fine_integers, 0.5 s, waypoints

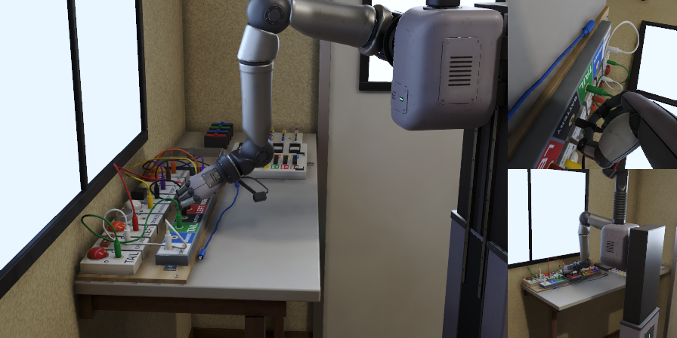R 528 -172 48, 64 -45 -63, 61 79 6, 2, tips 14 28 90, 15 47 91, 6 38 53, -8 37 46. Base. Camera 586 1248 543, -14 -95 -28, -99 15 0
52831,-17165,4812,7630,21345,-2865,154,1355,2849,8976,1545,4727,9126,553,3800,5267,-842,3666,4632,0,0,0

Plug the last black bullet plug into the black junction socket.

52745,-17193,4536,7678,21648,-2754,0,1555,3849,8476,1745,3727,8527,554,3803,5260,-840,3668,4630,-3,-3,0
